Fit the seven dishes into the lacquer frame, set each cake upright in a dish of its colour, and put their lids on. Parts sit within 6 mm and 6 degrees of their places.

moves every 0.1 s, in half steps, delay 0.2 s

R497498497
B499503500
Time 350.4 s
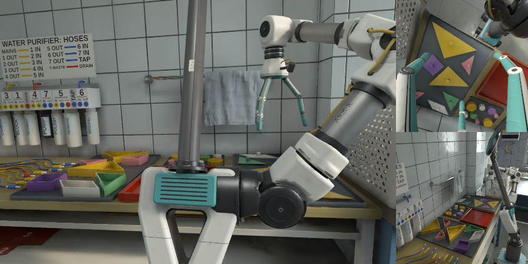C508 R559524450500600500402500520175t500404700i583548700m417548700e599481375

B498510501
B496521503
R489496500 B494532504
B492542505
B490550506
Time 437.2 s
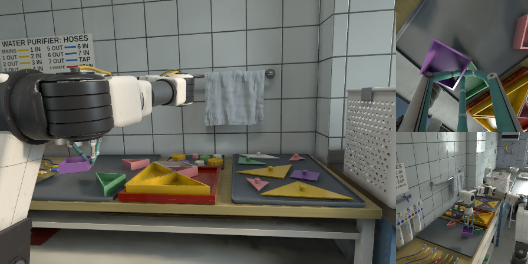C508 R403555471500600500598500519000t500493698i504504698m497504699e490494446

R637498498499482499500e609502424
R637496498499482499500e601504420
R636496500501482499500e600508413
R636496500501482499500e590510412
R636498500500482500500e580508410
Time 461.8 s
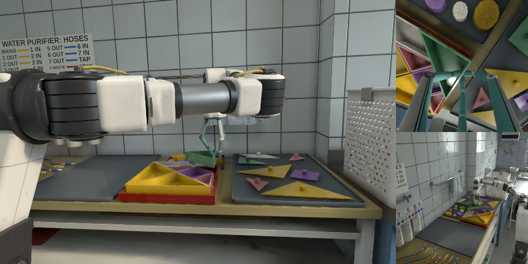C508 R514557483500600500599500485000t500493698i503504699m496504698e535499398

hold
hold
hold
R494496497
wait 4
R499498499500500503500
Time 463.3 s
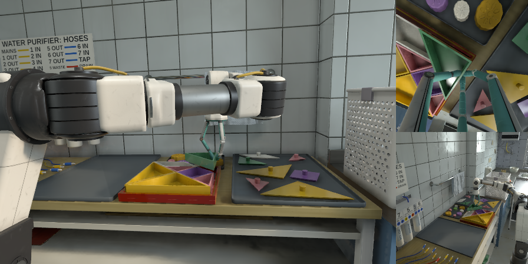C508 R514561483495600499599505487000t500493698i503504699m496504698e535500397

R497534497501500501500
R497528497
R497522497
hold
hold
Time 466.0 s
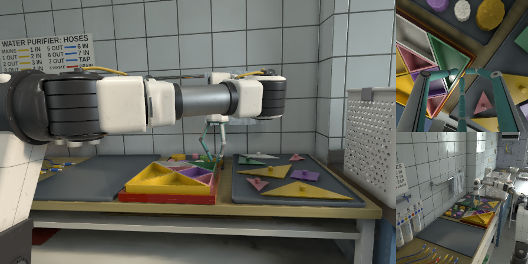C508 R514560484494600500599506487018t500484699i513508699m487508699e535499397

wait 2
Rt500515496i511506501m489506501
Rt500519493i513508502m487508502
Rt500518493i513508502m487508502
Rt500518491i513507500m487507500
Rt500517491i512506500m488506500
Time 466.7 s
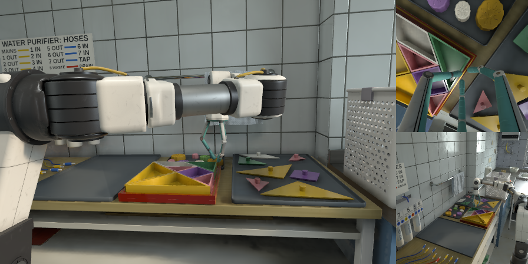C508 R514560483494600500599506487026t500501693i524514701m476514701e535499397

Rt500516490i512506499m488506499
Rt500516489i512507499m488507499
Rt500515489
Rt500514488
Rt500514487
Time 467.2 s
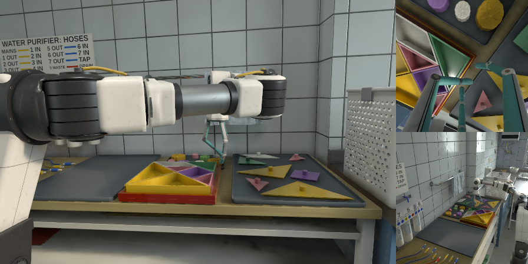C508 R514560483494600500599506487074t500530677i544525700m456525700e535499397

Rt500513487
Rt500511489
Rt500507493
hold
R497492500
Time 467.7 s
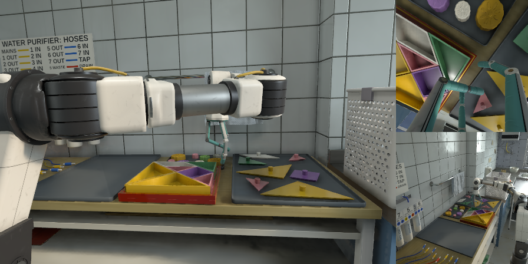C508 R514560483494600500599506487092t500551656i546526700m454526700e535499397

R497486500
R493482513500498497500
R491484533500494492500
R487488560503488486500
R484492587502482480500
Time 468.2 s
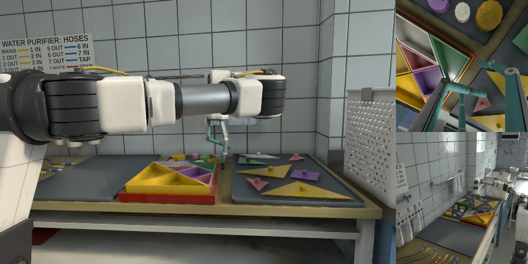C508 R513558485495600500599505488093t500553655i546526700m454526700e534499399

R481494604502480477500
R477496614502478474500
R476500618504476473500
R477502619504476473500
R480512608502478474500
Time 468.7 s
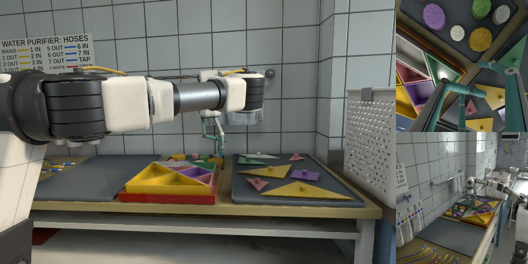C508 R512557504509600500600491501093t500553655i546526700m454526700e522496420

R482526588501484479500
R487536560503488486500
R494540530
R499530510
R499518499
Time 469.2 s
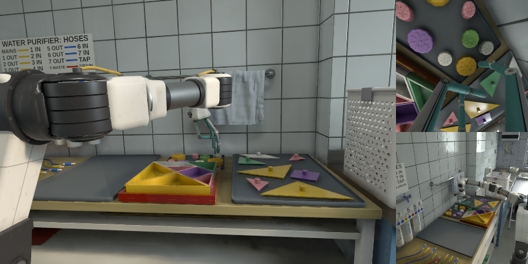C508 R509562525523597502596477514093t500553655i546526700m454526700e508496434

hold
hold
hold
hold
hold
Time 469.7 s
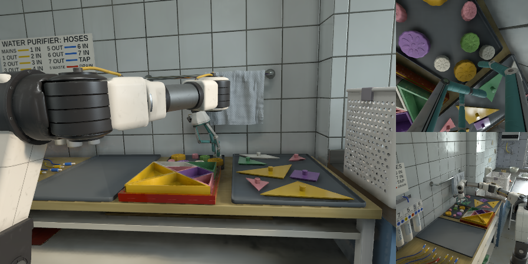C508 R510566525524597504596476514093t500553655i546526700m454526700e508497434

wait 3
R500506497
R500516497
R500532497499500499500
R499542499
R497540497
R497534497
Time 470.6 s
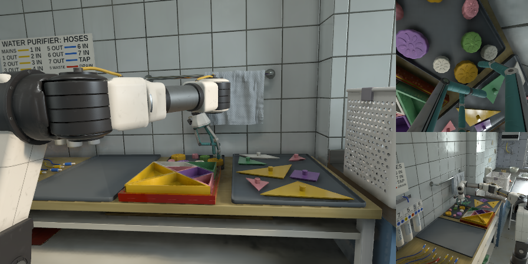C508 R510570525524597503596476514093t500553655i546526700m454526700e508499434

hold
hold
hold
R497498497
hold
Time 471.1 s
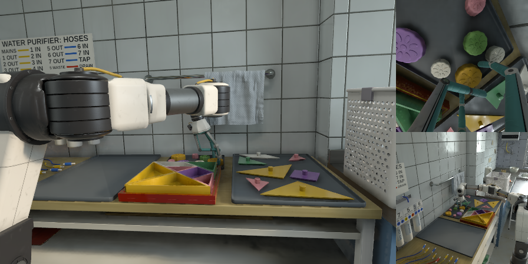C508 R510575525524597503596476515093t500553655i546526700m454526700e508501434

hold
Ri491495500m509495500
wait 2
Ri494497499m505498499
Ri492497499m508497499
Ri490497499m509497499
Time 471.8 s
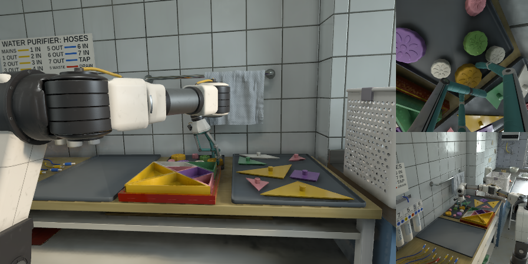C508 R510575525524597503596476515083t500553655i540522700m460522700e508501434

Ri490498499m510498499
Ri489499499m511499499
Rm511500499
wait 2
R499488499
R499478499
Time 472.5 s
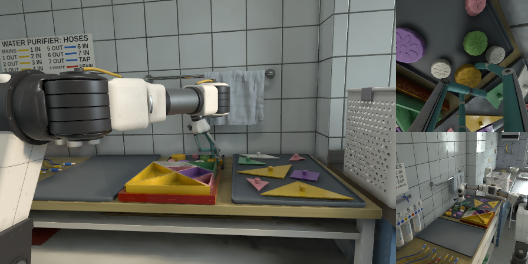C508 R510575525524597503596476515081t500553655i538522700m462522700e508501434

R497456497
R494436494
R483422483501502499500
R467422468500504500500
R445440448500508500500e519472483
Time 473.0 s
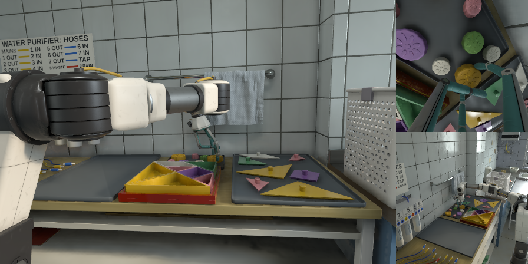C508 R510568525524597503596476514080t500553655i537522700m463523700e509497434

R426460430500512500500
R410480417500514500500
R405490409499514501500
R402494406499514501500
R403496407499514501500
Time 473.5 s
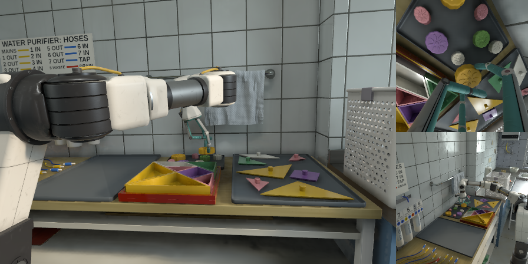C508 R496559513525597502597475508080t500553655i537522700m463522700e514493428

R403498407497516500500
R403498407497516500500
R400498408499516501500e496482502
R400496408499514501500e496478502
R403496407500514500500e490464504
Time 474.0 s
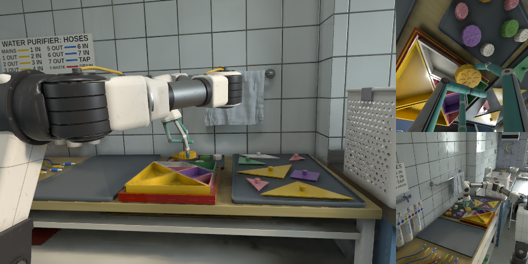C508 R476559494524597500597476497080t500553655i537522700m463522700e516494427

R405498409497514500500e483470512
R413498417497514500500
R423500427499512501500
R442506445500510500500
R461512463
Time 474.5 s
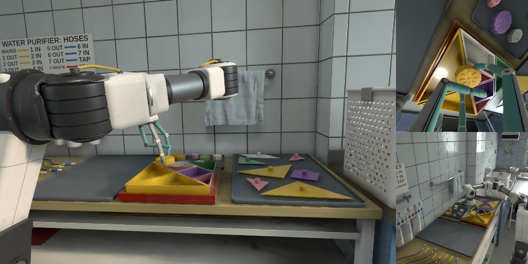C508 R456558476524597497596475488079t500553655i536521700m464522700e512488429

R477512478
hold
R496502496499500501500
hold
hold
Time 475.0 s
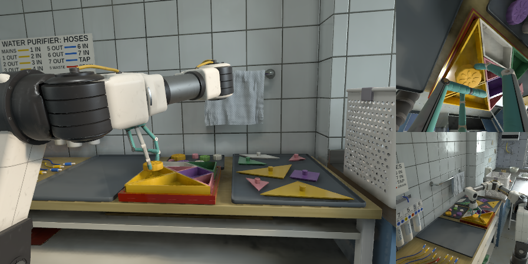C508 R450561470524597496596475484079t500553655i536521700m464522700e510489431

hold
R497496497
hold
R497500497
R499506499
R499516499
R499526499
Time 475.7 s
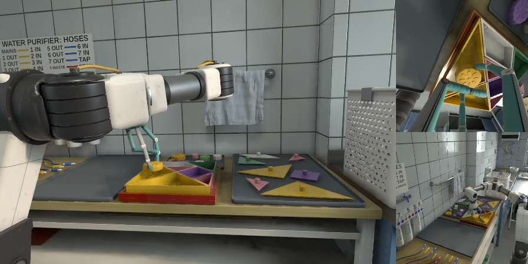C508 R450561470524597496596476484079t500553655i536521700m464522700e511489431

R499532499
R499536499
R496534499
R497526497
R497518497
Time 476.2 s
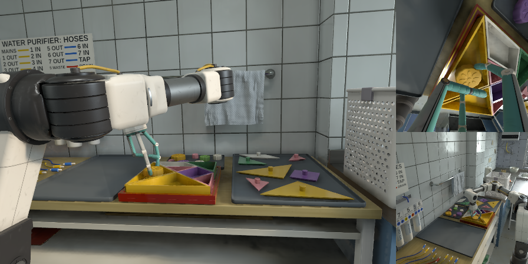C508 R450567470524597496596476485079t500553655i536521700m464522700e511492431

hold
hold
hold
hold
Ri509505500m491505500
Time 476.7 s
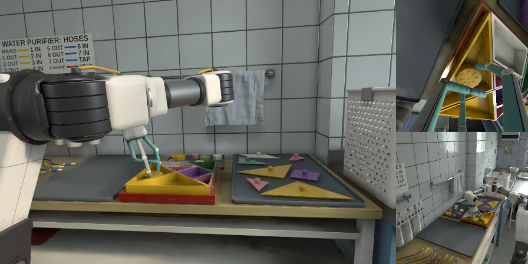C508 R450571470524597496596476484079t500553655i536521700m464522700e511494432

hold
Ri509505500m491505500
Rm495502500
Ri501500500m498500500
Ri499499500
hold
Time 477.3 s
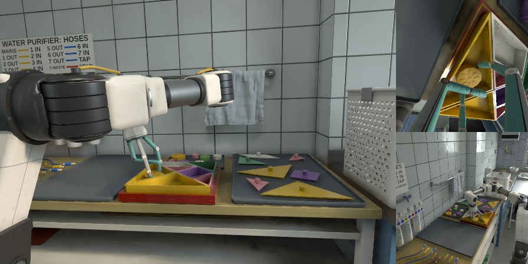C508 R450571470524597496596476484094t500553655i545526700m453527700e511494432

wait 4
R497498500
hold
hold
R499500499
hold
hold
hold
R497488497
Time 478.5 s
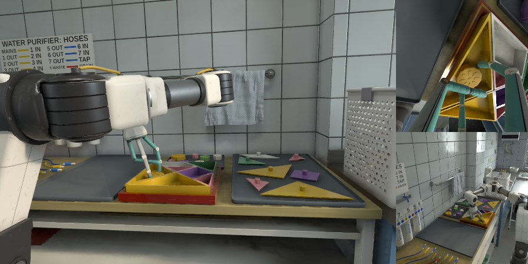C508 R450571470524597496596476485094t500553655i545526700m453527700e511494432

R497478497
R499458499
R500442503
R509434522501492499500
R519436546503482497500
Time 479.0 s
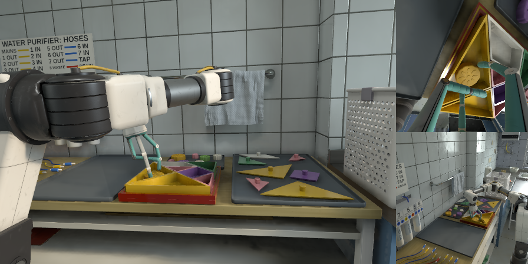C508 R450566470524597496596476485094t500553655i545526700m453527700e511491431

R531454574503470494500
R542474595503462494500e492480503
R548488606503458491500
R551496612504456490500
R551496612504456490500
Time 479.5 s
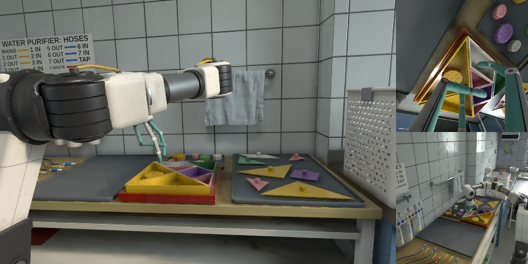C508 R457557486527596502596473504094t500553655i545526700m453527700e509486432

R551498612504456490500
R551500612503456489500
R549506608504456487500
R542520592503462489500
R531532571503470491500
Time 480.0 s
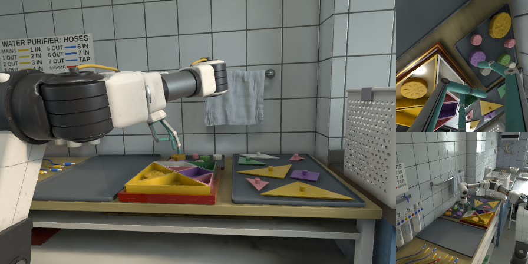C508 R469558510531594512588466533094t500553655i545526700m453527700e505486435

R518540542503482494500
R509538520
R502526504
R499512499
R497504497
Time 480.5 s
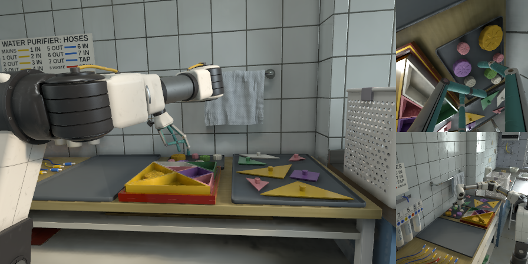C508 R474565521533593518581463544094t500553655i545526700m453527700e504490437

hold
hold
hold
R497506497
R497516497
R497532497
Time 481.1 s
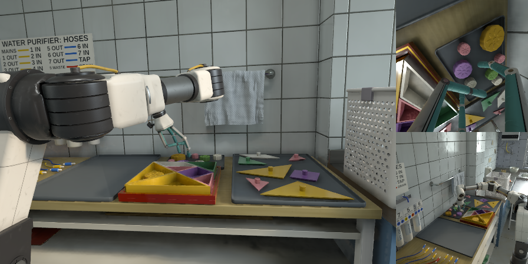C508 R474566521533593518581462544094t500553655i545526700m453527700e504490437

R497542497
R497540497
R499532499
R499518499
hold
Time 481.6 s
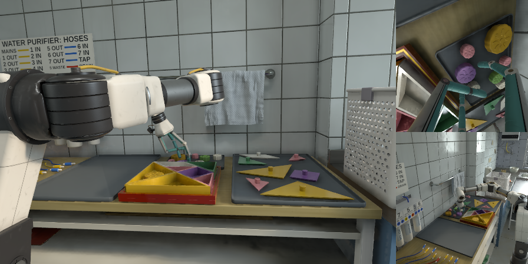C508 R474573520533593518581462544094t500553655i545526700m453527700e504494437

R497500497
hold
hold
Ri493495500m507495500
hold
Ri493496500m507496500
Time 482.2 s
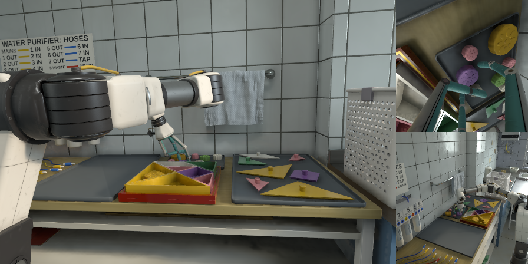C508 R474575520533593518581462544091t500553655i543525700m455526700e504494437

Ri493497500m507496500
Ri494497500m507496500
Ri495497500m506497500
Ri496497500m506497500
Ri493497499m507497499
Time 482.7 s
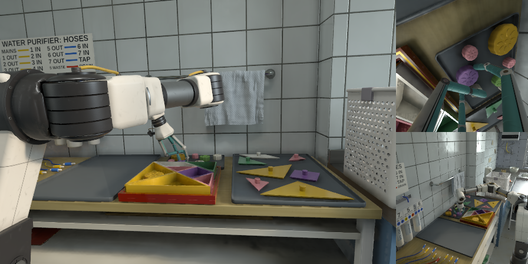C508 R474575520533593518581462544075t500553655i534519700m465519700e504494437

Ri492497499m508497499
Rm508497499
Ri491498499m509498499
Ri491499499
Ri491500499m509499499
hold
R499494499
R499486499
R499468499
R497448497
R500430489500502500500
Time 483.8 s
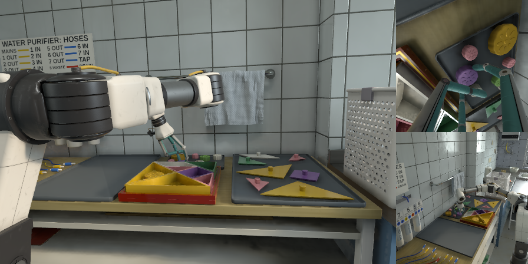C508 R474574520533593518581463544072t500553655i532519700m468518700e504494437

R504422473500508500500
R513430449500516500500
R521448420499526501500
R527470396499534501500e550482454
R531486383499540501500
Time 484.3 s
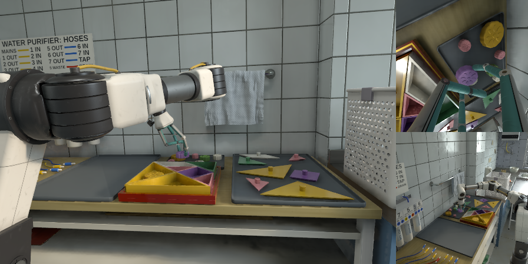C508 R475561515534593516584463540071t500553655i531519700m468518700e508488433

R531494378499542501500
R533496376499542501500
R533496376497542500500
R533496376499542499500
R530498385497538497500
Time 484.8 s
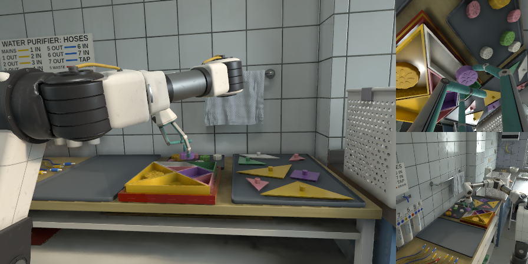C508 R482559490535593507592464514071t500553655i531519700m469518700e520487421

R527500396497534497500
R521504415497528497500
R514510439500522497500
R506512462
R501508482499506499500
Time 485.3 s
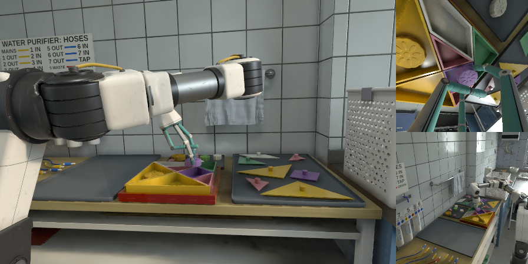C508 R488559468537593497592463491071t500553655i531519700m469518700e527489410

hold
hold
R499498499
hold
hold
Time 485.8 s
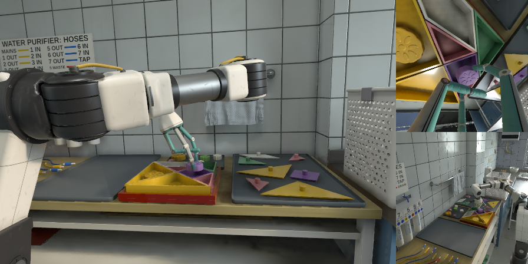C508 R489561464537593495592462488071t500553655i531519700m469518700e528490409

R497504497
R497512497
R497522497
R497530497
R499534499
R497534497e501508499
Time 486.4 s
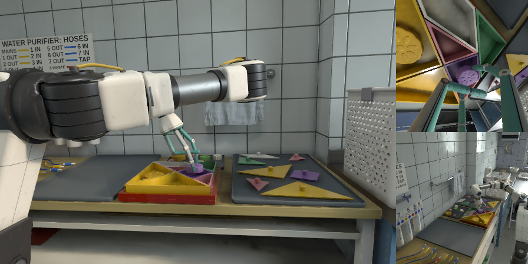C508 R489564464537593495592462488071t500553655i531519700m469518700e528491410

R499530499
R496522499
hold
R497504500
R499500499
